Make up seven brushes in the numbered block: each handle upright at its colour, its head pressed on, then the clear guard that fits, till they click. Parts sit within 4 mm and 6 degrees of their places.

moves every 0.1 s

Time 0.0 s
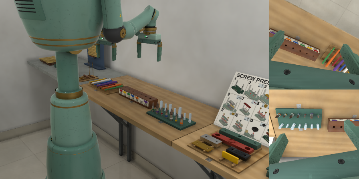C519 R516584598500600500421500561110e476542538 L458592636501600500421500562110e388541615

hold
Re509500494
Re524500486
Re536498481
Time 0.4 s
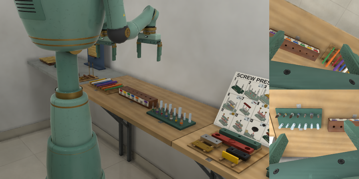C519 R516584598501600500421500561110e481542535 L458593636501600500421501562110e388541615

Re541495480
Re544491481
Re546487484
Re546484487
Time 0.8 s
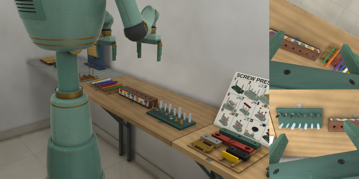C519 R516584598501600500421501561110e498539528 L458593636501600500421500562110e388541615

Re545480490
Re543478493
Re540475497
Re538474500
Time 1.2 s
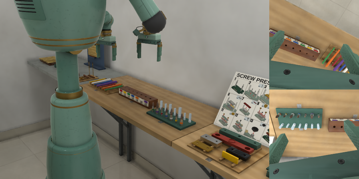C519 R516584598501600500421501561110e516530525 L458593636501600500421500562110e388541615

R499499499e535472502
Re532472505
R500499500e529471507
Re526471510
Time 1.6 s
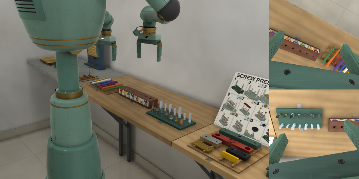C519 R516584598501600500421500561110e529519527 L458593636501600500421500562110e388541615

R500499500e523471511
R501498499500499501460e519474511 L499498501500501500460
R502495499500494501460e513481506 L499495504500506499460
R504490500500487500460 L498490508501512499460
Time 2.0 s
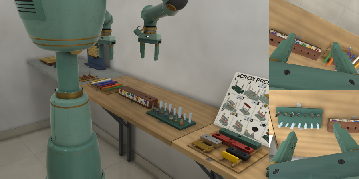C519 R517583598500600501418500557069e537508531 L458591637501600500425501566056e388541615

R508483500500478500460 L497483515502522498460
R512477500500470500460 L496477521502531497470
R514473501500465501485 L496473524502536496500
R515472501499463501500 L496472525502537496500
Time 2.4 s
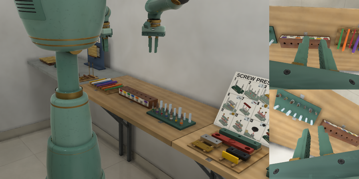C519 R522573598500600501401500516016e540503530 L456581646507600502461501592020e384538624

R515472500499462500500 L496472525501537496500
R515472500500462500500 L496472524500537496500
R515472500500462500500 L496472524500537496500
R515471500500463500500 L496471524500537495500
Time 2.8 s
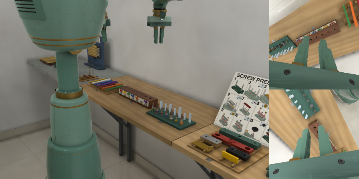C519 R528561598500600500408500462016e544496528 L455570656513599498514500599020e380533637

R514472501500463500500 L495471523499537495500
R515472501500462500500 L495472523498538496500e498483524
R515472500500462500500 L495472523497538496500e503482523
R515472500499463500500 L495472523497537497500e505480523
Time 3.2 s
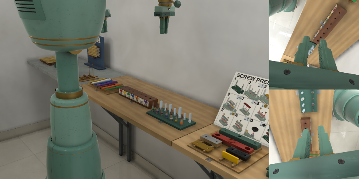C519 R534549598500600501441500419016e546490526 L453558666515598487564501577020e379526647

R515472500499463500500 L494471522497537497500e506478524
R515472500500462500500 L493471522496537497500e507475526
R515472500500462500500 L493471523496538497500e505467530
R515472500500462500500 L493471523496538498500e505459532
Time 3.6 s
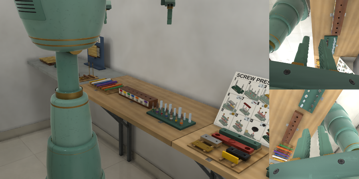C519 R541538598500600500491500400016e547486526 L450546675508597476595500533020e381515658

R515471500500463500500 L492471523495537499500e507454530
R515472500500463500500 L492472523495537500500e510453526
R515472500500462500500 L492471523495537500500e513453522
R515472500500462500500 L492471523496537500500e516455517
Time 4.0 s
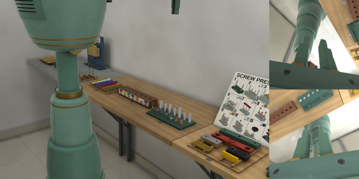C519 R547526598500600500545500411016e548482526 L447534685493594468598501479020e385495670

R514473500500464500500 L492472523496536500500e518457512
R512476500500468500500 L492475522496533501500e520460508
R509482500500476500500 L494481516497524501500e515471504
R506488500500485500500 L496488510499515501500e510482502
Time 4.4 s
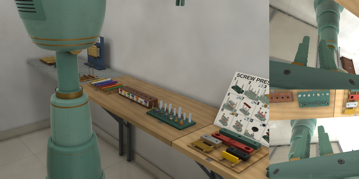C519 R552517598500600500577500436016e549479527 L444525693479593469581500442020e393480673

R502494499500493500500 L498494504e504491501
L499498501500502500500
hold
hold
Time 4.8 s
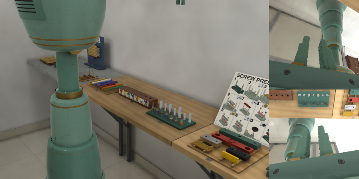C519 R552516598500600500579500439016e549479528 L443524694477593470579500439020e394477673

B500501499
B502508493
B504520481
B507533469
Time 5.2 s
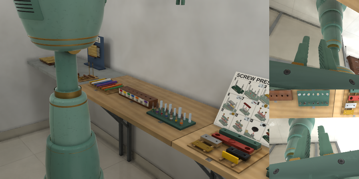C519 R551516596500600501577501436016e546479527 L446524696476593471577500436020e394477677

B510543460
B512550455
B512552452
B512550454
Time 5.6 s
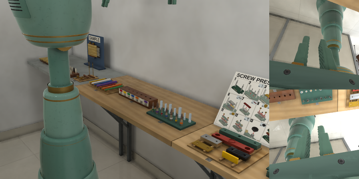C519 R541516598500600500568500426016e529479528 L450525710473593474568500427020e397477695

B511544459
B508535468
B504522480
B502510492
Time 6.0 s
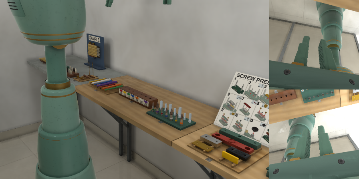C519 R536516599500600500562500421016e516479530 L454525718471593476562500421020e401477709

hold
hold
hold
hold
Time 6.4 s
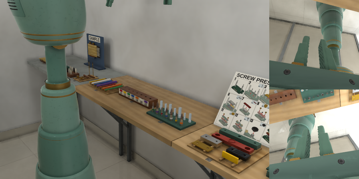C519 R536516597500600501562500421016e516479530 L455524717470593477562500421020e401477709

hold
hold
hold
hold
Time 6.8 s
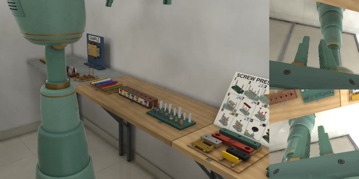C519 R536516598500600500562500421016e516479530 L454525717471593477562500421020e401477709

hold
hold
R499500501 L499501501
R499503500e500502500 L499503500e500502500
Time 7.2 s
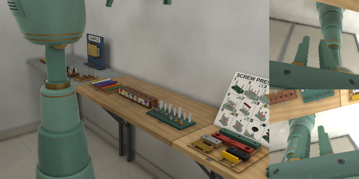C519 R536516598500600500562500421016e516479530 L454525717471593477562500421020e401478709

R500507499e500505499 L500507499e500505501
R500511499e501509499 L500510499e499508501
R500513499e501512499 L500513499e499512501
R499516500e500515499 L499516500e499515501
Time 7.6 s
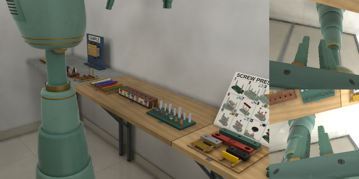C519 R536521598500600500562500421016e516482530 L454530717471593477562500421020e401481710

R499519500e500518500 L499520500e500518500
R499522500e500520500 L499523500e500520500
R500526500e500522499 L500525500e500523500
R500526499e500523499 L500525500e500523500
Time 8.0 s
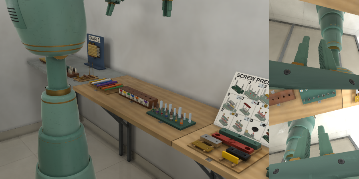C519 R536532598500600500562500421016e516490530 L454540717471593477562500421020e401489710

R500522500e500521499 L500522499e500521501
R499521500e500520500 L499521500e499521501
R499519500e500519500 L499519500e500520501
R499519500e500519500 L499519500e500519501
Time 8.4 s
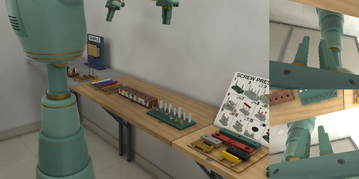C519 R536540598500600500562500421016e516499529 L454549717471593477562500421020e401498710

R500519500e501518500 L500519499e500518501
R500521499e501520499 L500521500e500520501
R500521499e501522499 L500521500e500522501
R499522500e501523500 L499522500e500523501
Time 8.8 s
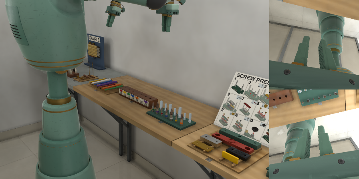C519 R536549598500600500562500421016e516507529 L454558717471593477562500421020e401507710

R499521500e501521500 L499521499e500521501
R499520500e501519500 L500520499e500519501
R500520499e501519500 L500520500e500519501
R500520499e501520500 L500520500e500520501
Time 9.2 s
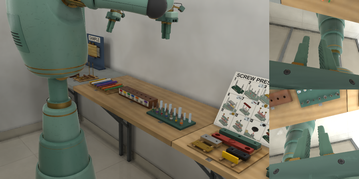C519 R536558598500600500562500421016e517516529 L454567717471593477562500421020e400515711

R500518500e501519500 L500518500e500519502
R499520500e501520500 L499520500e500521502
R499519500e501519500 L499520500e499520502
R500520499e501519500 L499520500e500519502
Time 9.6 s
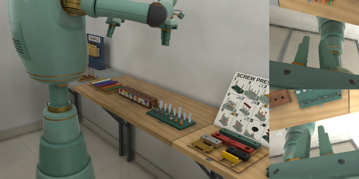C519 R536566598500600500562500421016e517524529 L454575717471593477562500421020e400524711

R500518499e501518500 L500517500e500517502
R500517500e502517500 L500516499e500517502
R499517500e502518500 L500518499e500518503
R499521500e502521500 L499522500e500521503
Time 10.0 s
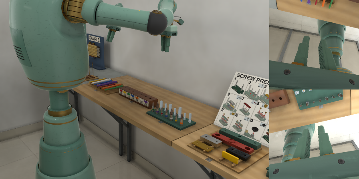C519 R536574598500600500562500421016e517532529 L454583717470593477562500421020e400531712

R499522500e502521500 L499522500e500522503
R500520500e502520500 L500520500e500521503
R500521500e502521500 L500521499e500521503
R500521499e502521500 L499521499e500521503
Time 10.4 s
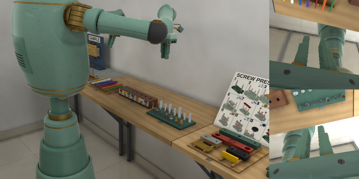C519 R536583598500600500562500421016e518541529 L454592717470593477562500421020e400540714

R499520499e502519500 L499519500e500519503
R499517500e502517500 L500516500e500517503
R500516500e503517500 L500516500e500517503
R500519500e503519500 L499519500e500519504
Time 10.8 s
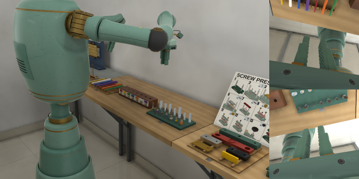C519 R536591598500600500562500421016e519548528 L454599717471593477562500421020e399548715

R500521500e503520500 L499521500e500521504
R499520500e503520500 L500520500e500520504
R499520499e503520500 L500520500e500520504
R499519499e503520500 L499520499e500520504
